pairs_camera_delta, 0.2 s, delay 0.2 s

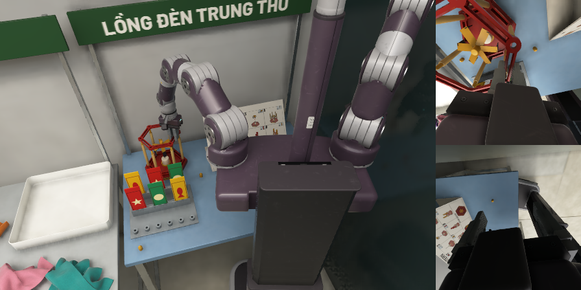R 538 -44 1108, 4 72 69, 35 64 -69, 94. L -207 -39 1406, 5 73 68, 95 17 -25, 16. Base. Camera 1140, -5 -72 -69

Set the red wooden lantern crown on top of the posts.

R: position x=+0 y=+0 z=+0 | L: position x=+0 y=+6 z=+6 rotation rx=+0.0 ry=+0.0 rz=+0.0 grip=-16 | base forward=+0 left=+0 turn_left=+0.0
